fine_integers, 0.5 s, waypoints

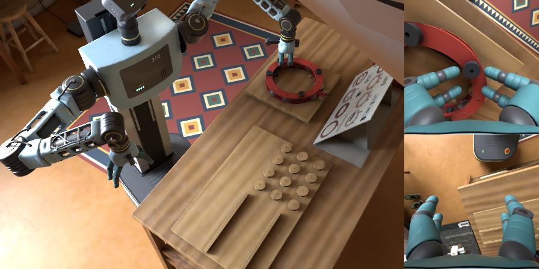R 355 -240 214, 0 0 -100, 0 100 0, 112, tips 19 -66 131, 19 66 131, -19 66 131, -19 -66 131. L 238 587 56, 0 -1 -100, -73 68 -1, 34, tips 19 25 110, 19 -25 110, -19 -24 109, -19 25 109. Base. Camera 1030 -386 1248, -49 31 -81, 62 78 -7
35529,-24044,21401,8,-31402,25,11170,1857,-6588,13114,1857,6571,13121,-1857,6571,13121,-1857,-6575,13119,23799,58738,5606,12484,-28811,196,3425,1854,2536,10962,1857,-2510,10954,-1857,-2438,10908,-1857,2454,10910,0,0,0

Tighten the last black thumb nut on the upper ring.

35520,-24044,21401,7,-31415,5,11170,1857,-6583,13116,1857,6567,13122,-1857,6567,13122,-1857,-6567,13122,21440,58891,5627,28070,-14168,113,3428,1855,2593,10961,1857,-2516,10945,-1857,-2409,10915,-1857,2478,10921,-14,-12,1
